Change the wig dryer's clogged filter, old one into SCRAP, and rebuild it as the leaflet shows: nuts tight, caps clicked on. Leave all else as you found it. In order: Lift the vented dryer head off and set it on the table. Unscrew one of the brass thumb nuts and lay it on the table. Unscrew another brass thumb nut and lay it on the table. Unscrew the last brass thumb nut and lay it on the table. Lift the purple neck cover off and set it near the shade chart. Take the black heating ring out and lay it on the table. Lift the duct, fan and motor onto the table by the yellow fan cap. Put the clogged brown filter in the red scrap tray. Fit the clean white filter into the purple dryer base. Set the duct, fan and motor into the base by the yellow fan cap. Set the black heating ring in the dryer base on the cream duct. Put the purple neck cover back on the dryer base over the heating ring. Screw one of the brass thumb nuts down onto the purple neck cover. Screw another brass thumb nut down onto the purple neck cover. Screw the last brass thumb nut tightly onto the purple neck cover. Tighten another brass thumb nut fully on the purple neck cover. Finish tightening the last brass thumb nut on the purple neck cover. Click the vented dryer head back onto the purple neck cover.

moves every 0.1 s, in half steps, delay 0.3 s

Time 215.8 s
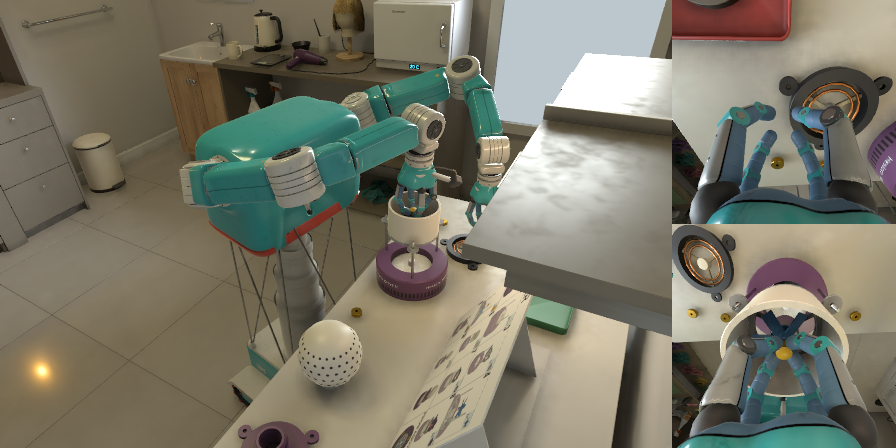C533 R533644483497600506401497485012t500488622i512500622m500514622r486500623e472598444 L586681520500600500514500401029t500521623i521500623m500479623r479500623e583602589

Rt499508496i488502494m496481489r519502489
Rt499509495i488502493m496481488r519502488
Rt499509496i488502494m496481489r519502489
Rt499509496i488502494m496482490r519502489
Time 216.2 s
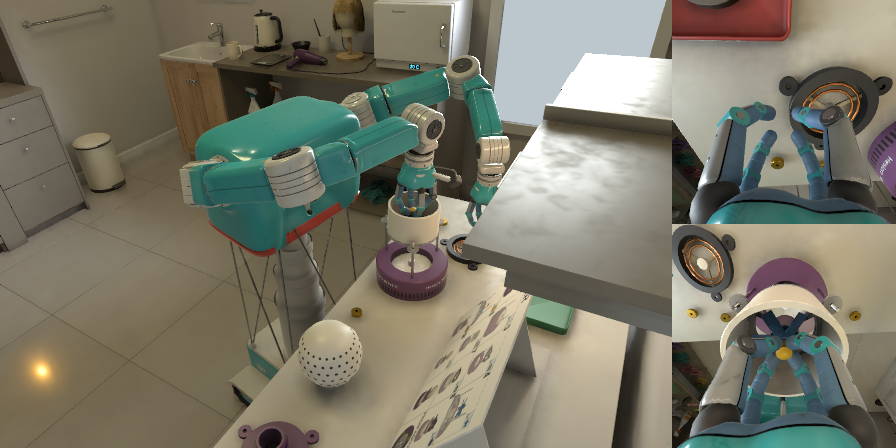C533 R533644483497600506401497485012t500488622i512500622m500514623r486500623e472598444 L586681520500600500514500401029t500521623i521500623m500479623r479500623e583602589

R499504502t499509495i488502494m496482490r519502489
R499520502t499509495i488502494m496482490r519502489
R497534501t499509495i488502494m496482490r519502489
R497538501t499508495i488502493m496482489r519502488
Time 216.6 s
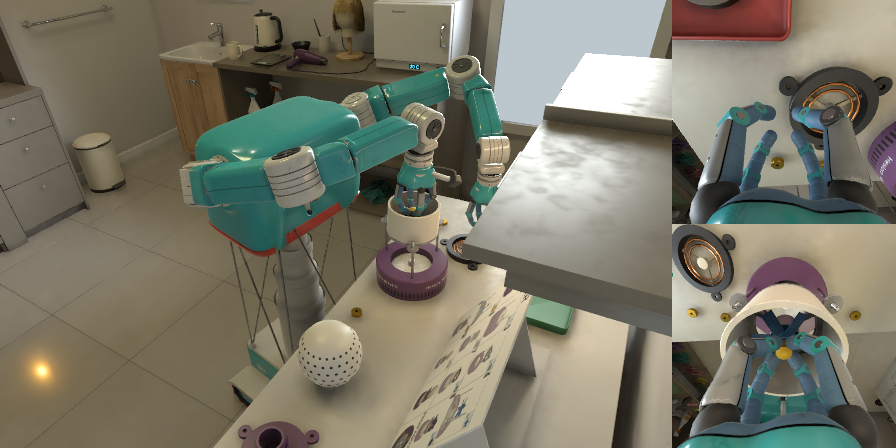C533 R533644483497600506401498485012t500488623i512500622m500514623r486500623e472598444 L586681520500600500514500401029t500521623i521500623m500479623r479500623e583602589

R499538502t499508495i488503493m496482489r519502488
R499536502t499508495i488503494m496482489r519502489
R497536501t499508496i489503494m496482490r519502489
R498538499t499508496i489503494m496482490r519502489
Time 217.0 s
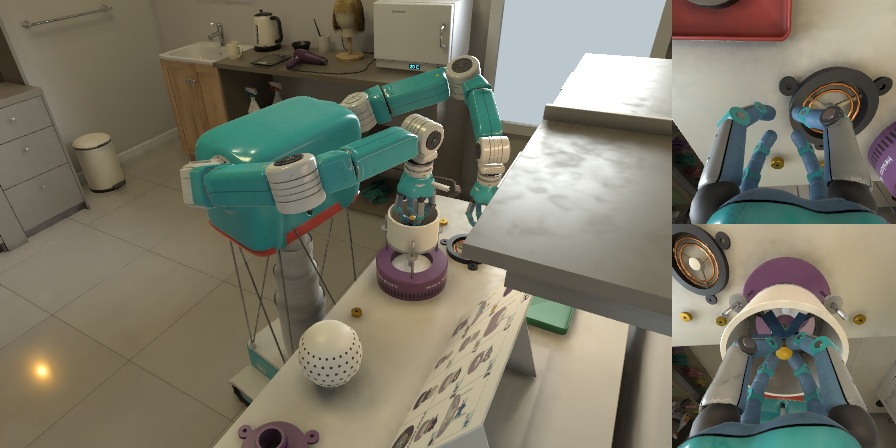C533 R533652483497600506401497485012t500488622i512500622m500514623r486500623e473602443 L586681520500600500514500401029t500521623i521500623m500479623r479500623e583602589

R500530500t499508496i488503494m496482490r519502489
R499520502t499509495i488503494m496482489r519502489
R499512502t499508496i488503494m496481489r519502489
R497510501t499508496i488503494m496481489r519502489
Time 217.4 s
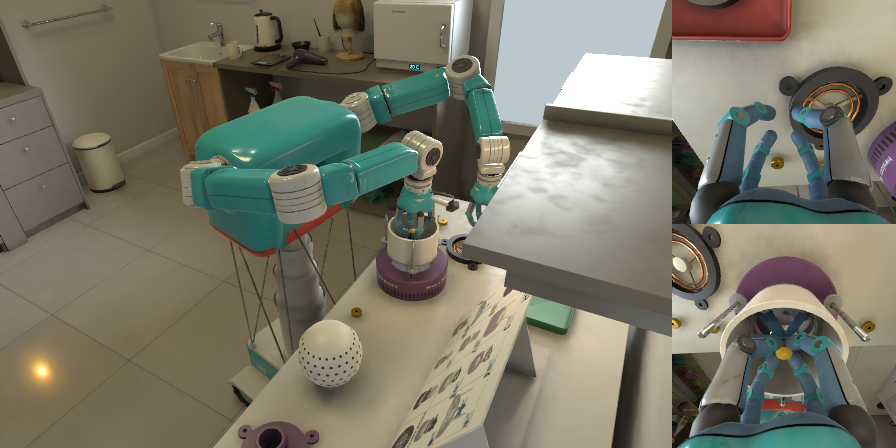C533 R533661483497600506401497485012t500488622i512500622m500514622r486500623e473607442 L586681520500600500514500401029t500521623i521500623m500479623r479500623e583602589

R497506501t499508496i488503494m496482490r519502489
Rt499508496i489503494m496482490r519502489
Rt499508496i489503494m496482490r519502489
Rt499508496i489503494m496482490r519502489
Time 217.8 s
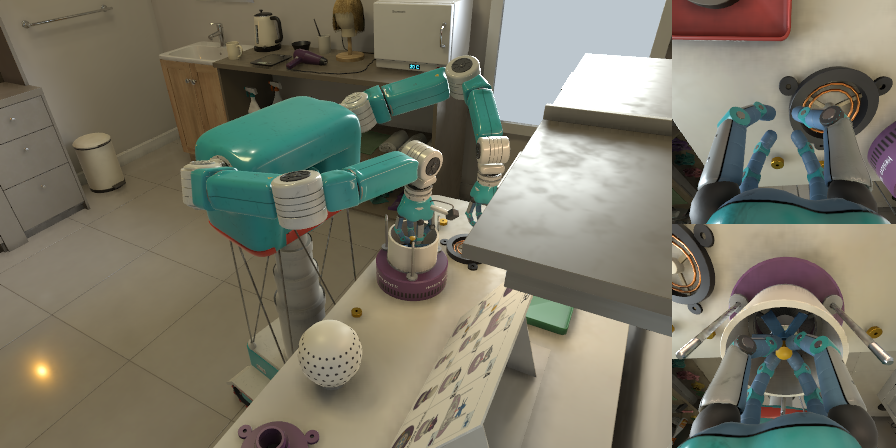C533 R533665483497600506401498485012t500488622i512500622m500514622r486500623e473608441 L586681520500600500514500401029t500521623i521500623m500479623r479500623e583602589

Rt499508495i489503494m495482489r519503488
R499500502t499504498i494501497m498490495r510501495
Rt500500501i499500500m500499500r501500500
R497488501t500498500i502500500m500501500r499500500
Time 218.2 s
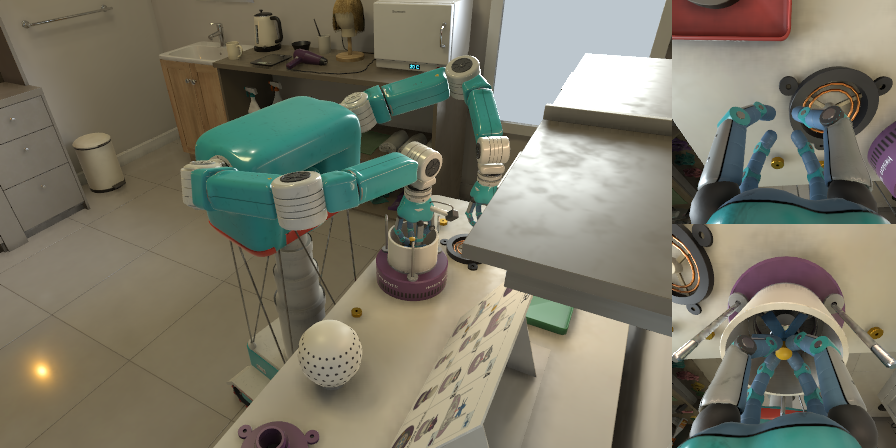C533 R533665483497600506401498485012t500488622i512500622m500514622r486500623e473608441 L586681520500600500514500401029t500521623i521500623m500479623r479500623e583602589

R497468501t500497500i503500500m500502500r498500500
R497446501t500496499i504500499m500503499r497500499
R498432499t500494500i506500500m500505500r495500500
R490430487i506500501 L490498494
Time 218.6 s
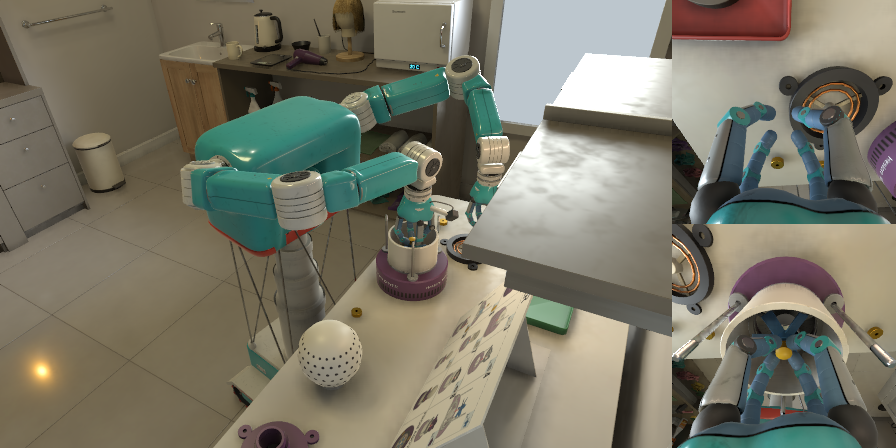C533 R533664483496600506401497485016t500486623i513500623m500516623r484500623e473607441 L586681520500600500514500401029t500521623i521500623m500479623r479500623e583602589

R476440469t500496501 L478498479
R460458448i503500501 L463498462
R447478427r499500500 L452498453
R437492410498500499500 L454498454
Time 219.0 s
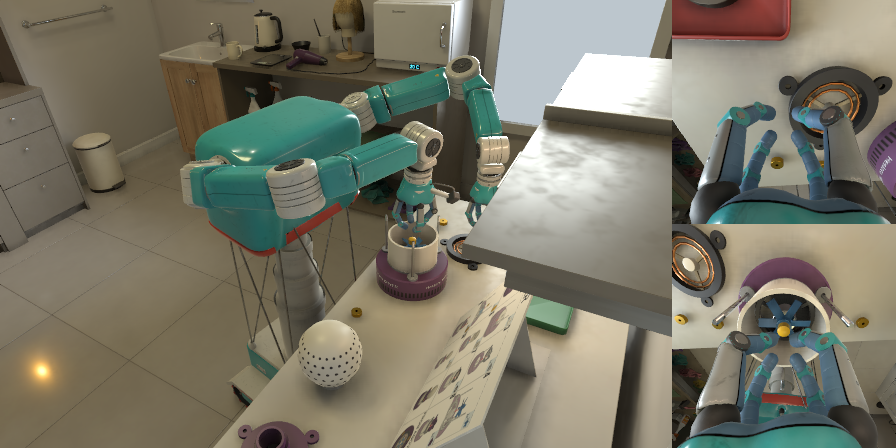C533 R532650481497600506401498485026t500481622i519500623m500520623r480500623e470600440 L585682519500600500514500401029t500521623i521500623m500479623r479500623e582602586

R431500404e416496441 L465498464
R428504400498500499500e411504443 L476498480
R428506398e410512449
R430508399498500499500e413512459
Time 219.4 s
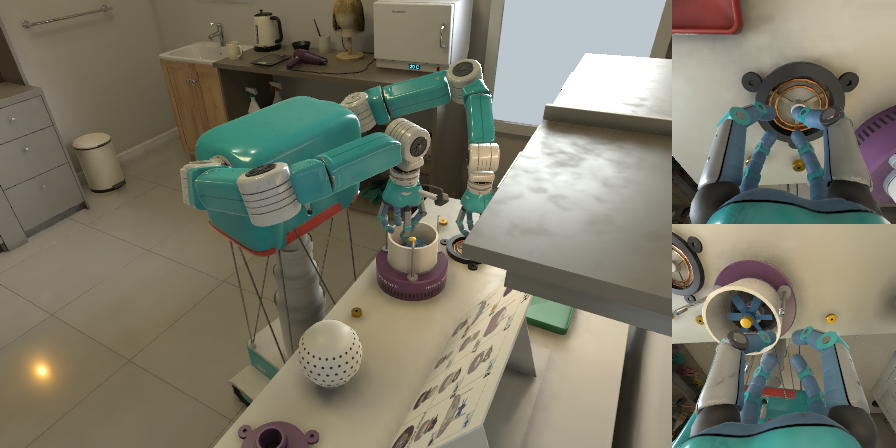C533 R520647464497600505401498485028t500479623i521500623m500521623r479500623e454599428 L576682509500600500514500401029t500521623i521500623m500479623r479500623e581602577

R428510398496502500500e410510466 L499498502
R428508398e412510474
R427508398498500499500e413508481
R428508398
